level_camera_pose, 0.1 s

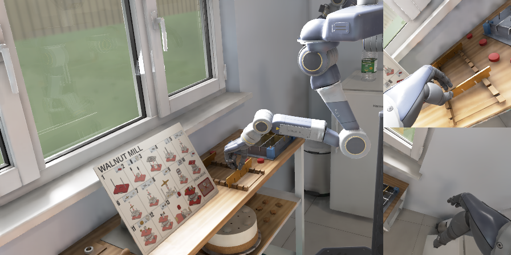R 580 284 1880, 0 100 0, -65 0 76, 96, tips 15 -12 123, 21 106 124, 4 106 125, -13 107 122, -28 104 102. L 109 636 1322, -5 100 3, 82 6 -58, 8, tips 15 -36 125, 24 -58 126, 6 -58 126, -10 -41 66, -22 -39 60. Base. Camera 706, -3 33 94, 99 10 0
R645571720500600500435500576096t500500500i500500500m500500500r500500500l500500500 L527659581495600503582506442008t500500500i500500500m500500500r500500500l500500500 B500500500

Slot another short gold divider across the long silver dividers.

L527661581499600501582501442008
